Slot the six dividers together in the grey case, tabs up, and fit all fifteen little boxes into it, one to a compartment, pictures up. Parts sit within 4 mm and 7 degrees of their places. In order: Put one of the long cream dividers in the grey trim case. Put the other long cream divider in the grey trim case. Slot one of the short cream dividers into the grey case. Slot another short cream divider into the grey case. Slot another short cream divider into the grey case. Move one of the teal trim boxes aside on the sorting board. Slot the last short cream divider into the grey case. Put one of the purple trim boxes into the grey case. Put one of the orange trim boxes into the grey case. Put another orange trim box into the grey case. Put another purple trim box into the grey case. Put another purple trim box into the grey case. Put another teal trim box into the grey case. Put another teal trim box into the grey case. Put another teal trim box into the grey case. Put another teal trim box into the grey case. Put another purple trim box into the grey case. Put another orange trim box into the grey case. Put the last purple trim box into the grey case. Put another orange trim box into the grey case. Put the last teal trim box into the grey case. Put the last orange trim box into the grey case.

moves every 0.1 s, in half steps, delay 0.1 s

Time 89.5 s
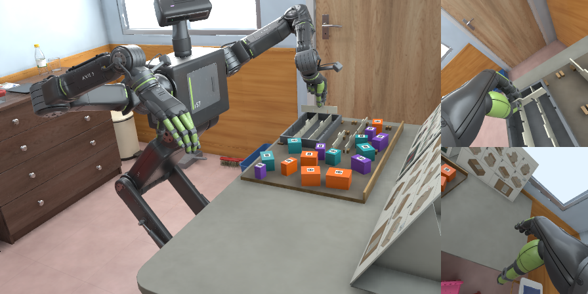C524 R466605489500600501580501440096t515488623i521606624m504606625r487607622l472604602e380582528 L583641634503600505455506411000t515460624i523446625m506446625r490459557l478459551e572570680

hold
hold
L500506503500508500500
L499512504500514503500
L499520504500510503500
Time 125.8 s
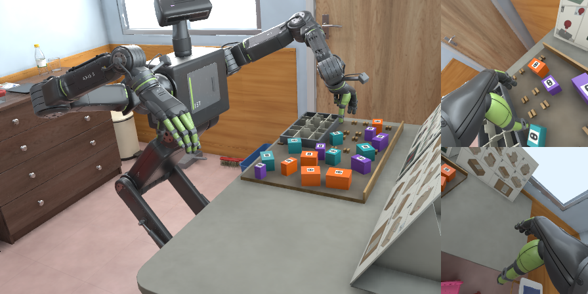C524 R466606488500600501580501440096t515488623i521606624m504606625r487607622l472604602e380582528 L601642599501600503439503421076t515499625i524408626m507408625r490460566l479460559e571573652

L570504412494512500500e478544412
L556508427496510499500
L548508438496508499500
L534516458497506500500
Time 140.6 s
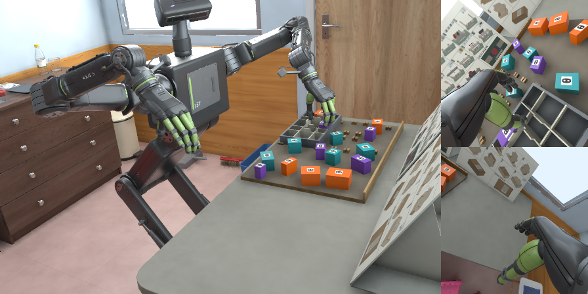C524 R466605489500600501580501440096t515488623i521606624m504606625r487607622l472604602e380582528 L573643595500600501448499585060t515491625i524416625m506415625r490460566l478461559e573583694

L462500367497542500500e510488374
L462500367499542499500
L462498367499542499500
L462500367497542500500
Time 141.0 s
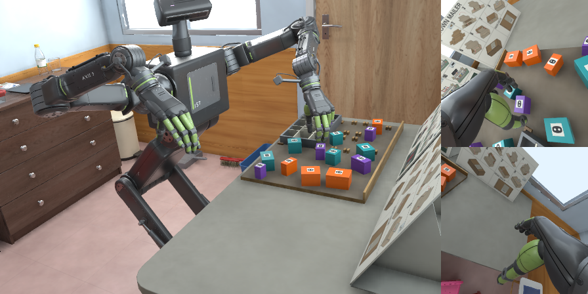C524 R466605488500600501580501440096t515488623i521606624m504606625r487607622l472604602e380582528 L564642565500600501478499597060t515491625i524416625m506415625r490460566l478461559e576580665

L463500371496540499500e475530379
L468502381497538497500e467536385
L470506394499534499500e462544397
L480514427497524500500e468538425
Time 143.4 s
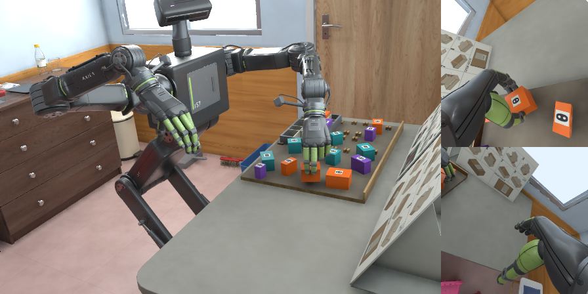C524 R466605488500600501580501440096t515488623i521606624m504606625r487607622l472604602e380582528 L554648529501600500516500599045t515483624i523423625m506423625r490460561l479460555e566595628

L507440558500474500500
L510462593500456500500r500499498l500499498
L514480618500444500500
L514492630499438501500
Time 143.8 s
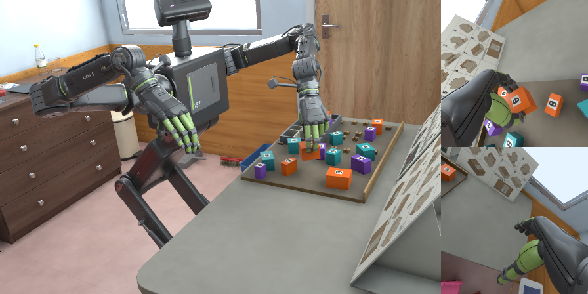C524 R466605489500600501580501440096t515488623i521606624m504606625r487607622l472604602e380582528 L555637544501600500491500600045t515483624i524423626m506423625r490460558l479460553e570581639

L514498632500434503500r500499499l500499499e504448593
L514498632501434501500
L515498631503436500500
L515500628503436500500m500504500r499499499
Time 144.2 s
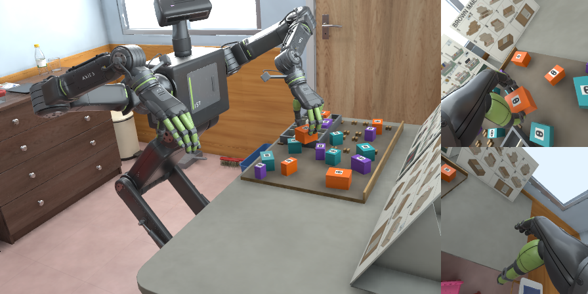C524 R466605489500600501580501440096t515488623i521606624m504606625r487607622l472604602e380582528 L558637573500600499446501584045t515483624i524423626m506423625r490459557l478459551e571570661

L515502617503442500500e493486561
L511504597503452500500e494488551
L507506566501468501500e496496534
L506508538503482500500
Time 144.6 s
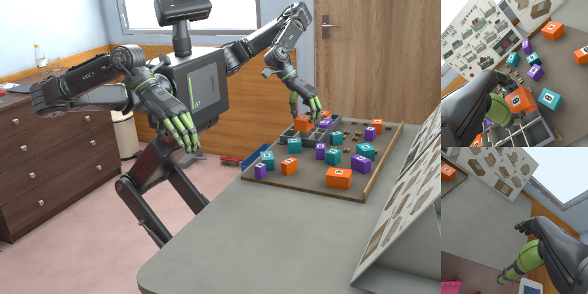C524 R466605489500600501580501440096t515488623i521606624m504606625r487607622l472604602e380582528 L561638596500600499418501557045t515483624i524423626m507423625r490458557l478458551e571568676

L505506518503490500500
hold
L500500503
hold
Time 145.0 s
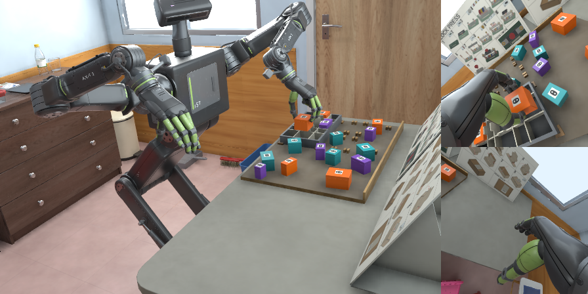C524 R466605489500600501580501440096t515488623i521606624m504606625r487607622l472604602e380582528 L561639599500600500414500551045t515483624i524423626m507423625r490458557l478458551e571568679

hold
hold
L500508503499500499500
L502518504497500497500
L502528504
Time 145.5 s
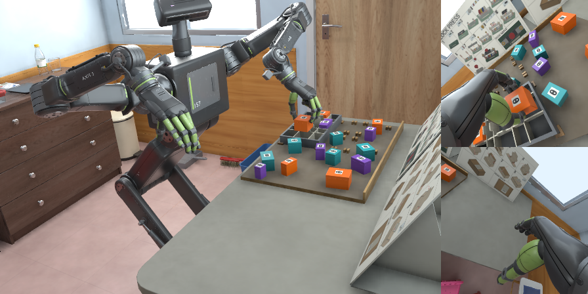C524 R466605489500600501580500440096t515488623i521606624m504606625r487607622l472604602e380582528 L561640599501600499414501551045t515483624i524423626m507423625r490458557l478458551e571568678

L500534503
L500538503
L500538503t502492499r500499499
L500530503
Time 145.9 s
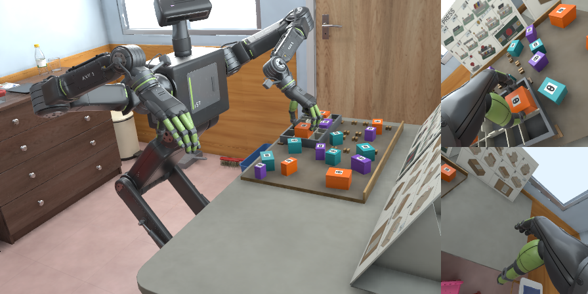C524 R466605489500600501580501440096t515488623i521606624m504606625r487607622l472604602e380582528 L561648599501600499414502551045t515483624i524423626m507423625r490458557l478458551e573572676

L500518503
hold
L500500503
hold
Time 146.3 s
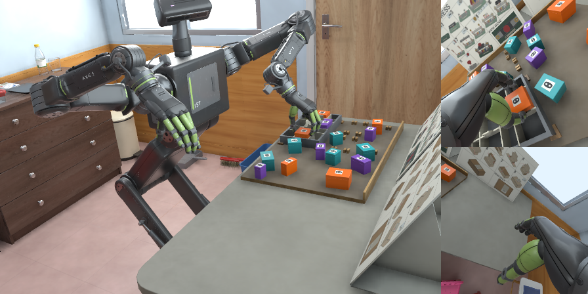C524 R466605489500600501580500440096t515488623i521606624m504606625r487607622l472604602e380582528 L561652599501600499414502551045t516483624i524423626m507423625r490457556l478458551e574575675

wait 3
Lt499492499
hold
hold
Lt500496500i500503500m500502500
Lt501500500i500499500m500501500
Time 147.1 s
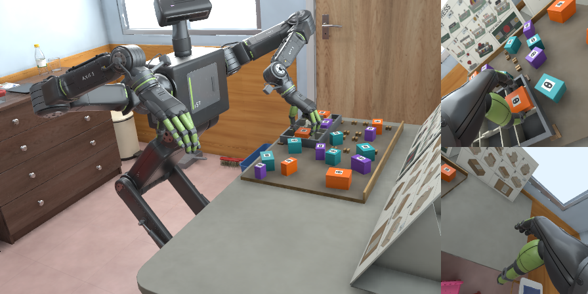C524 R466605489500600501580501440096t515488623i521606624m504606625r487607622l472604602e380582528 L561652599501600499414502551045t515483624i524423626m507423625r490457556l478458551e574575675

Lt501502500i500498500m500498500
Lt501502500i500497500m500497500
hold
hold
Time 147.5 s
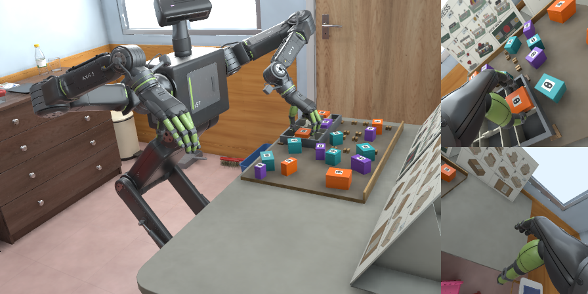C524 R466605489500600501580501440096t515488623i521606624m504606625r487607622l472604602e380582528 L561652599501600499414502551050t516485624i524421626m507421626r490457556l478458551e574575675

L500490503t500503500i500497500m500497500r500500503l500501502
L500474503t499503500r500501504l500502505e492480509
L508462491500504500500t499508500i500493500m500493500r500502507l500501504e489474506
L520458467500510500500r500501504
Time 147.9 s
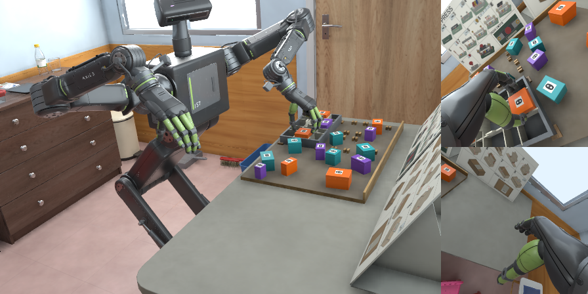C524 R466605489500600501580501440096t515488623i521606624m504606625r487607622l472604602e380582528 L561648599501600499414502552055t516488624i524418626m507418626r490458559l478460554e573573676

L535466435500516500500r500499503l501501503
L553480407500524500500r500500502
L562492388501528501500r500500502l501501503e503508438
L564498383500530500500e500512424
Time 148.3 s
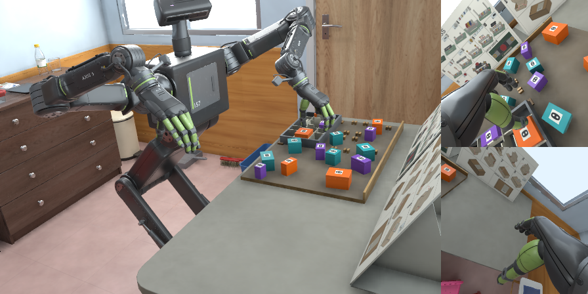C524 R466605489500600501580500440096t515488623i521606624m504606625r487607622l472604602e380582528 L570642583501600499423501564066t515494624i524413626m507413626r490459564l479461558e573571671

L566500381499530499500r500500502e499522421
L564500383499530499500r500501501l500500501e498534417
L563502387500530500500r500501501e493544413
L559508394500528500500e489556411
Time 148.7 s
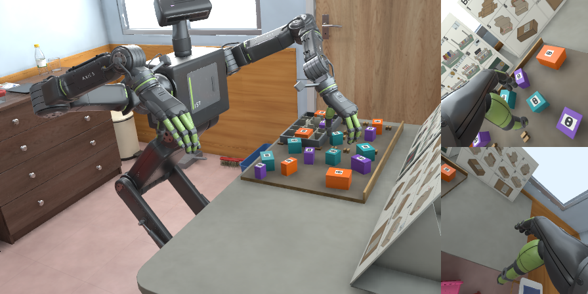C524 R466605488500600501580501440096t515488623i521606624m504606625r487607622l472604602e380582528 L584642556500600500439500579066t515494624i524413626m507413626r490459566l479461559e572576653

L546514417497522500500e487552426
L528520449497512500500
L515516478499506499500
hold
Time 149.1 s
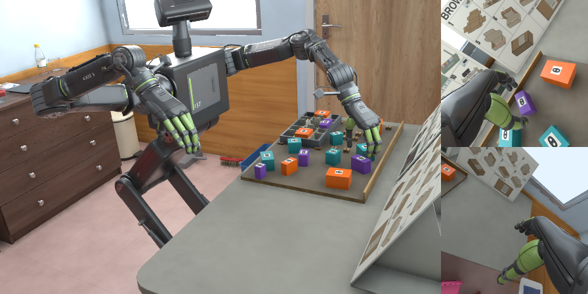C524 R466606488500600501580501440096t515488623i521606624m504606625r487607622l472604602e380582528 L593646541500600501450499587066t515494624i524413626m507413626r490460566l478461560e570586637

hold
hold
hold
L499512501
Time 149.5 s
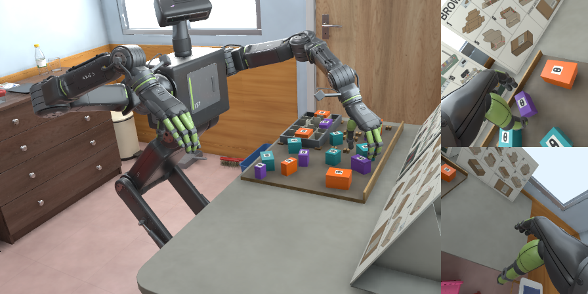C524 R466605489500600501580501440096t515488623i521606624m504606625r487607622l472604602e380582528 L593646540500600500451500587066t515494624i524413626m507413626r490460566l478461560e570587636

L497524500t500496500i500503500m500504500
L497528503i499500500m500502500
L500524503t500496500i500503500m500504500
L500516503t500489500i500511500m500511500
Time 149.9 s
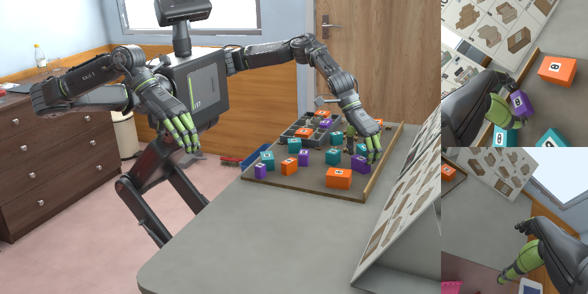C524 R466605488500600501580501440096t515488623i521606624m504606625r487607622l472604602e380582528 L593651540500600500451500587062t515491624i524414626m507415626r490460566l478461560e570589636

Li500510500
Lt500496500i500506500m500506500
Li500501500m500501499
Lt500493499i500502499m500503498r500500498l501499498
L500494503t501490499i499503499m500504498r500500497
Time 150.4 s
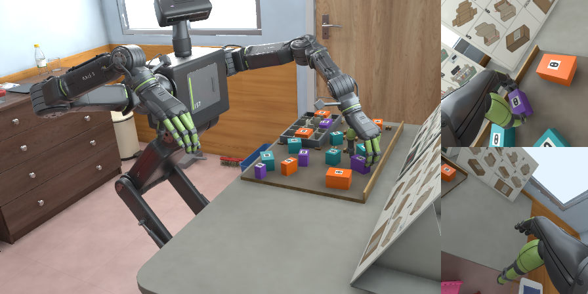C524 R466605489500600501580501440096t515488623i521606624m504606625r487607622l472604602e380582528 L593653540500600500451500587051t515488625i524421626m507421626r490460566l478461560e570591636

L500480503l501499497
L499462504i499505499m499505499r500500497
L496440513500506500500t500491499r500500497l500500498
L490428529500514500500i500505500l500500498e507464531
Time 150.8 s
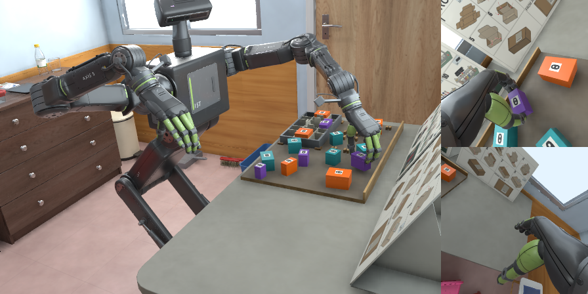C524 R466605488500600501580501440096t515488623i521606624m504606625r487607622l472604602e380582528 L593649540500600500451500587050t515486624i523421625m507421625r490460563l479460557e570589636

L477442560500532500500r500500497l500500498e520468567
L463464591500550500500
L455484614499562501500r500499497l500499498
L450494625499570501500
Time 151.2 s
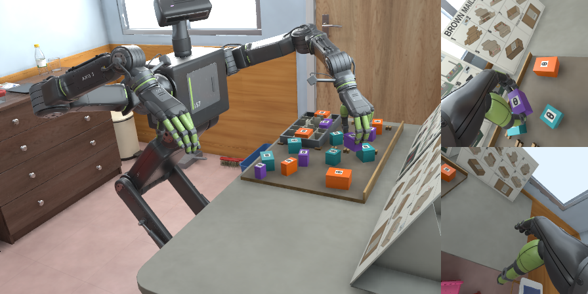C524 R466605488500600501580501440096t515488623i521606624m504606625r487607622l472604602e380582528 L588637552501600500472500596050t515486624i524421626m506421625r490460559l479460554e574583651

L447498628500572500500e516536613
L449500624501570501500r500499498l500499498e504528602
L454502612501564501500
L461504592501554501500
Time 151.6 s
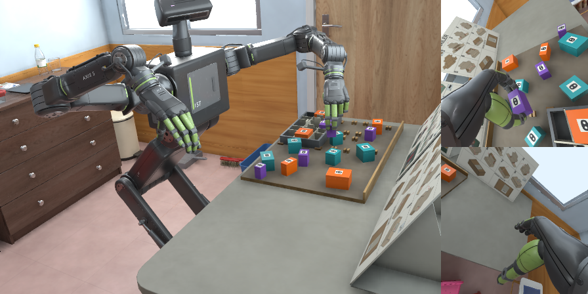C524 R466605489500600501580501440096t515488623i521606624m504606625r487607622l472604602e380582528 L577637579501600499524500597050t515486624i524421626m506421625r490459557l478459552e578590676

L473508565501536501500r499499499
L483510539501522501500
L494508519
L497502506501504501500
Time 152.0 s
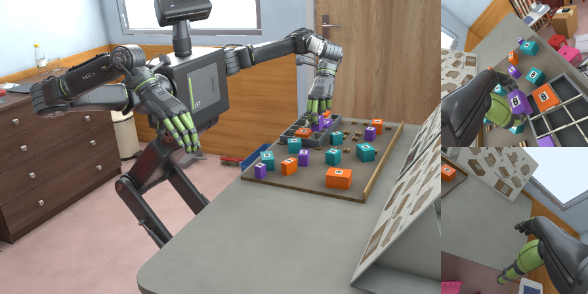C524 R466605489500600501580500440096t515488623i521606624m504606625r487607622l472604602e380582528 L571638593501600499551500586050t515486624i524421626m506421625r490458556l478458551e577594687

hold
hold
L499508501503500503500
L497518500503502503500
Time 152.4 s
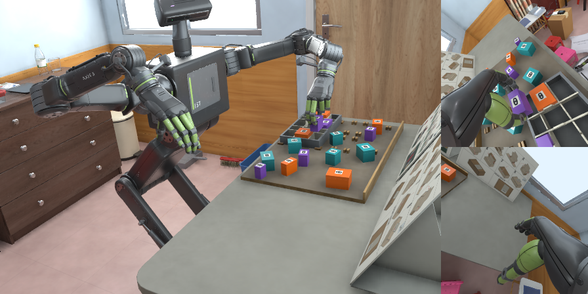C524 R466605489500600501580501440096t515488623i521606624m504606625r487607622l472604602e380582528 L570639594501600500552500585050t515486624i524421626m506421625r489458556l478458551e577595687

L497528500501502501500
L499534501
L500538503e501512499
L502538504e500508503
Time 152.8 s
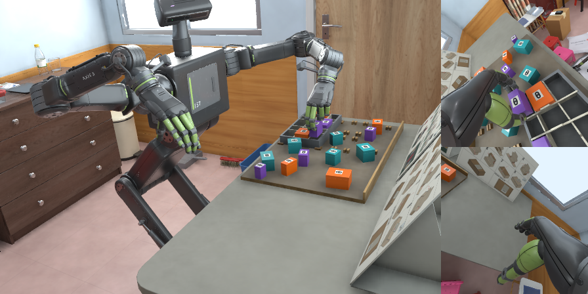C524 R466605489500600501580501440096t515488623i521606624m504606625r487607622l472604602e380582528 L570645593500600501553499585050t515486624i524421626m506421625r489458556l478458551e578597685

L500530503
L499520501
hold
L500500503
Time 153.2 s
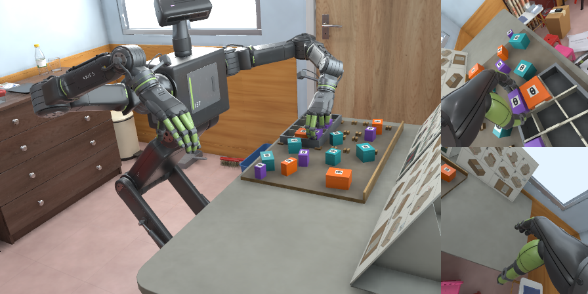C524 R466605489500600501580501440096t515488623i521606624m504606625r487607622l472604602e380582528 L570652593500600501553499585050t515486624i524421626m506421625r489458556l478458551e578599685

hold
Lt499491499m501505500r500499500
Lt499493500i500503500m501503500
Lt500498500i500501500m500501500r500500499
Lt501501500i500499500m499499500r500501500
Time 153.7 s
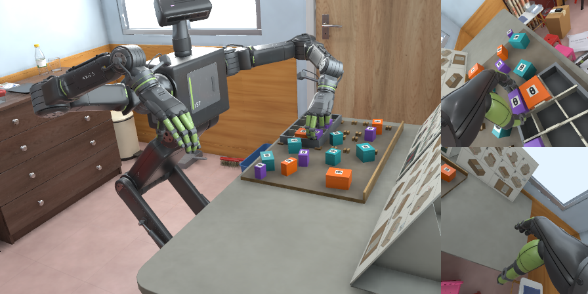C524 R466605489500600501580501440096t515488623i521606624m504606625r487607622l472604602e380582528 L570652593500600501553499585050t514487624i524422626m507422625r490457556l478458551e578599686

Lt501503500i500497500m499497500
hold
Lt500501500m500498500
L499496501t500503500i500497500m500495500
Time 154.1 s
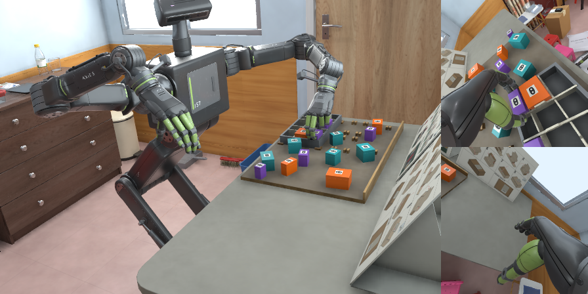C524 R466605489500600501580501440096t515488623i521606624m504606625r487607622l472604602e380582528 L570652594500600501553499585055t515489625i524419626m506420625r490458556l478458551e578599686

L500482500i500497500
L498464496t500502500i500497500r500500502l500501501
L488456478500496500500r500501504l500501504
L475460453500490500500r500503504l500501503
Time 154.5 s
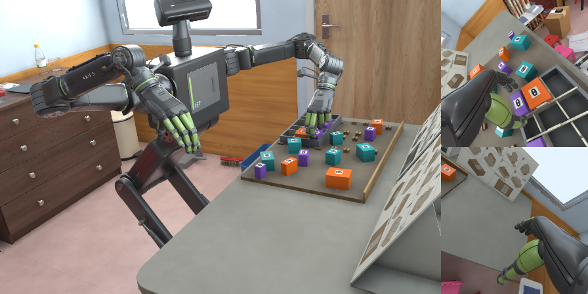C524 R466605489500600501580501440096t515488623i521606624m504606625r487607622l472604602e380582528 L570648593500600501553499585061t515492625i524416626m506415625r490458556l478458551e578598685

L461472418499482499500r500501506l501501505e504468433
L449486393499478499500m501500500r500500507l501502506
L444500389499478499500t500495500i500502500m501502500r500499505l501501504
L449510399497478497500t500497500r500500503l501501503
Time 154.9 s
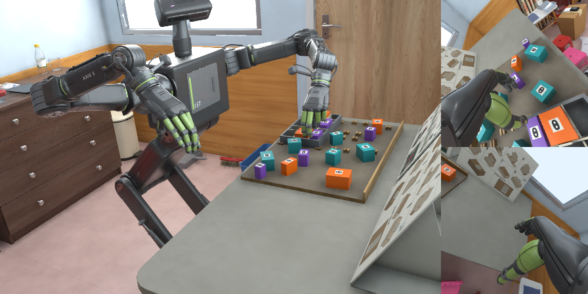C524 R466605489500600501580500440096t515488623i521606624m504606625r487607622l472604602e380582528 L562642576500600501543499590061t515492625i524415626m506415625r490460563l478460557e578592671

L464518429496484499500t500496500m500502500r500500501l501500500e490488431
L481520464497492500500t500501500i500500499m499500500
L494512489t500496500i500502500m500502500r500500499l500500499
L499504501t500501500i500501500m500501500r500499500l500500501
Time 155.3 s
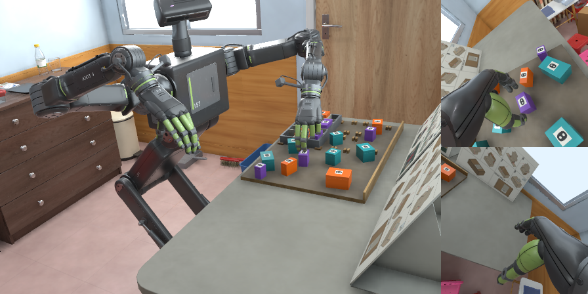C524 R466606488500600501580501440096t515488623i521606624m504606625r487607622l472604602e380582528 L554646560501600500532499595056t515488625i524417626m506417625r490460566l479461559e577590656

Lr500500501l500500501
Lt500502500r500500501
L499500501
L499512501
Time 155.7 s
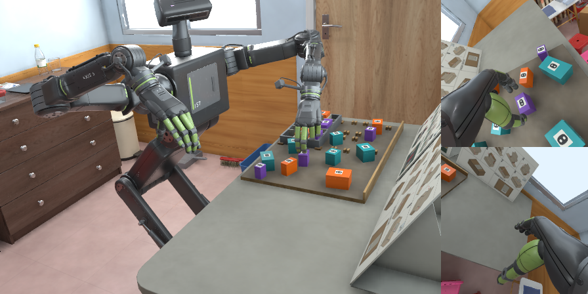C524 R466605489500600501580501440096t515488623i521606624m504606625r487607622l472604602e380582528 L554647560501600500532500595055t515489625i524418625m506418625r490460567l479461560e577590655

L500522503t500496500i500503500m500503500
L500526503i500502500m500502500r500500499l500500499
L500524503t500496500i500504500m500504500
L499516504t500492500i500508500m500508500
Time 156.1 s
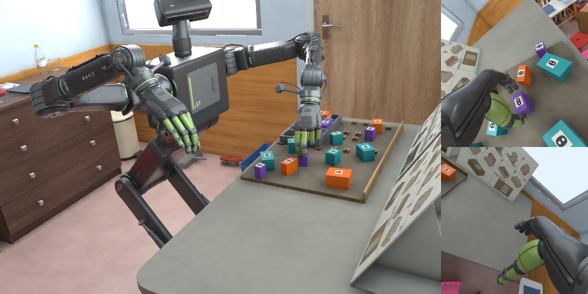C524 R466605489500600501580501440096t515488623i521606624m504606625r487607622l472604602e380582528 L554651560501600500532500595051t515486625i524420626m506420625r490460566l479461560e577592655

Lt500496500i500503500m500502500
Lt500497500i500504500m500504500
Lm500501500
Lt500495499i499504499m500504499r500500499
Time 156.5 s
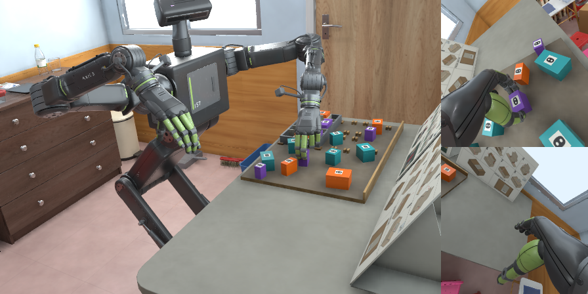C524 R466605489500600501580501440096t515488623i521606624m504606625r487607622l472604602e380582528 L554653560501600500532500595042t515482625i524425626m506425625r490460566l479461559e577593655

L501496501t501491498i499505499m500504499r500500497l501500497
L501482501
L500466503m500504499r500500497
L502446510i500505499r500500497l501499497
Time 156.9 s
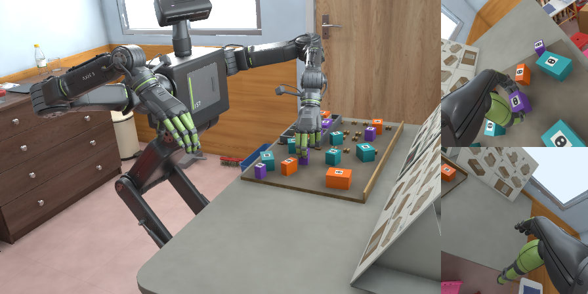C524 R466605489500600501580501440096t515488623i521606624m504606625r487607622l472604602e380582528 L554651560501600500532500595040t515481624i523426625m506426625r490460563l479461557e577593655

L508434521t500492499e500472524
L528440553500504500500r500500497e504478552
L546460583500508500500r500499497l500500498e508498583
L557478604500508500500e506512600
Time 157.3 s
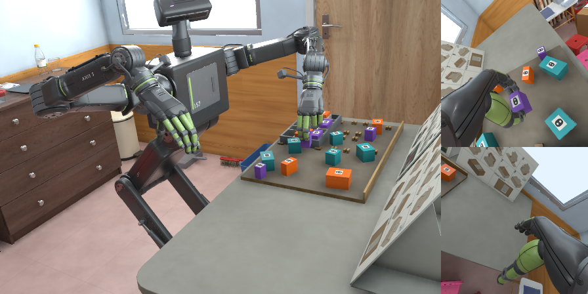C524 R466605488500600501580501440096t515488623i521606624m504606625r487607622l472604602e380582528 L558639567501600500534500594040t515481624i524426625m507426625r490460560l479460554e577588662

L561492613500510500500e499516605
L561498613501510501500t501491499r500499498l500499499
L561500613501510501500
L563500615501510501500
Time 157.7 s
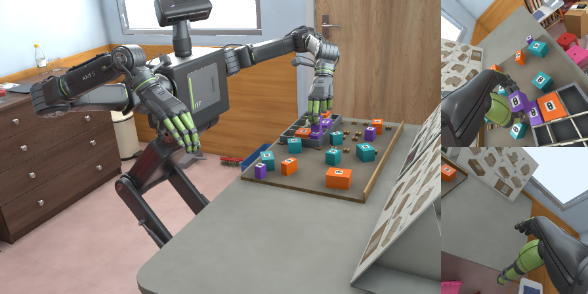C524 R466605489500600501580501440096t515488623i521606624m504606625r487607622l472604602e380582528 L571637591501600499540500592040t515481624i524426625m507426625r490459557l479460552e577592684

L563498615500510500500r499499499l500499499e475514583
L563500615501510499500
L560500612503510500500
L558502605501510501500
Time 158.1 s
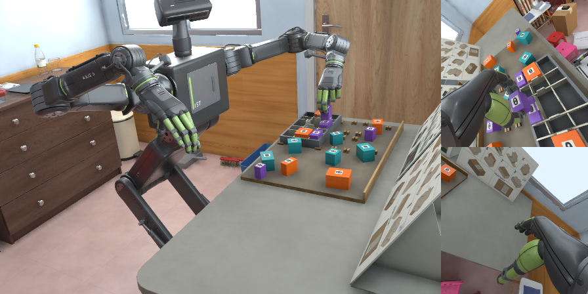C524 R466605489500600501580501440096t515488623i521606624m504606625r487607622l472604602e380582528 L585637616501600499547501588040t515481624i524426625m507426625r490458556l478459551e572596703

L553504593500508500500
L537508566501506499500
L521508539503504500500
L509504517
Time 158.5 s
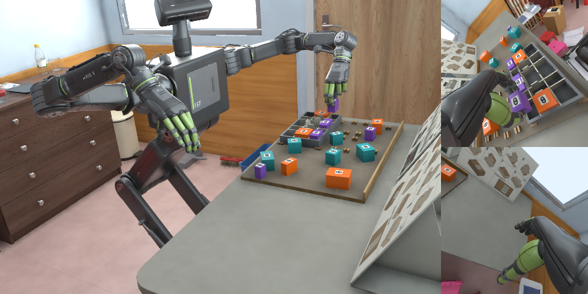C524 R466605489500600501580500440096t515488623i521606624m504606625r487607622l472604602e380582528 L594639633501600499552501585040t515481624i524426625m507426625r490458556l478458551e567599712

hold
hold
hold
hold
hold
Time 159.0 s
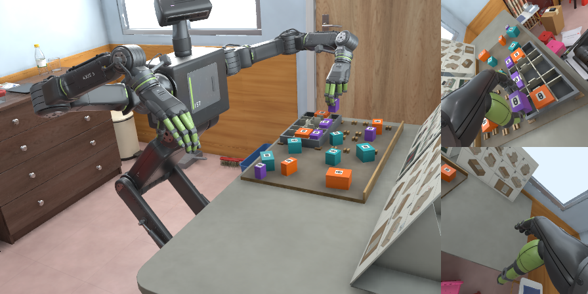C524 R466605489500600501580500440096t515488623i521606624m504606625r487607622l472604602e380582528 L595639635500600500552500585040t515481624i524426625m507426625r490458556l478458551e567599712

L499498499
hold
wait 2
L497508500500500497500
L497518500
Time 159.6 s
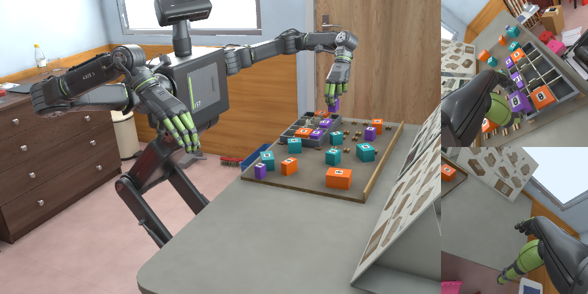C524 R466605489500600501580501440096t515488623i521606624m504606625r487607622l472604602e380582528 L595639634501600500552500585040t515481624i524426625m507426625r490458556l478458551e567599712

L499528501499498499500
L500534500e496500504
L499538501
L499536501
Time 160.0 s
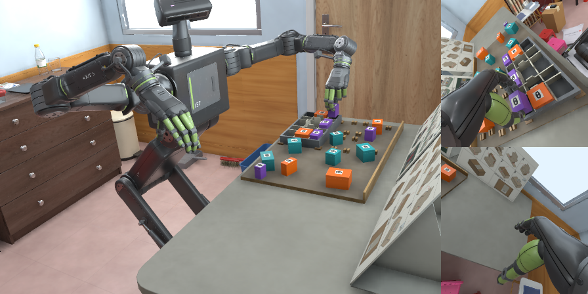C524 R466605489500600501580500440096t515488623i521606624m504606625r487607622l472604602e380582528 L595645634502600499551500586040t515481624i524426625m507426625r490458556l478458551e567600713

L499530501
L500518500
L500508500
L500502500
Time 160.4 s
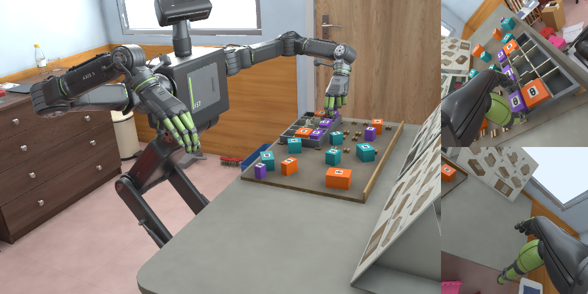C524 R466605489500600501580500440096t515488623i521606624m504606625r487607622l472604602e380582528 L595652634502600499551500586040t515481624i524426625m507426625r490458556l478458551e566601714

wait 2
Lt501496500i500502500m500502500
Lt501500500i500501500m500501500
Lt500502500i500498500m500498500
Li500498500
